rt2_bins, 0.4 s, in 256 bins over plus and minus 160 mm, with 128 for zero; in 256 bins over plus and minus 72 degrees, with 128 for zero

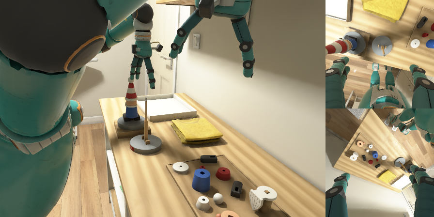R 364 -375 428, 17 32 -93, -55 82 18, 126, tips 0 -75 146, 12 74 147, -12 74 147. L 435 61 278, 0 0 -100, 0 -100 0, 126, tips 0 75 145, 12 -74 147, -12 -74 147. Base. Camera 43 -727 499, 49 80 -35, 86 -51 3

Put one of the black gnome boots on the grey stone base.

0 149 94 85 132 114 162 0 128 128 128 128 128 128 128 128 128 128 128 128 128 128 128 0 128 128 128 128 128 128 128 128 128 128 128 128
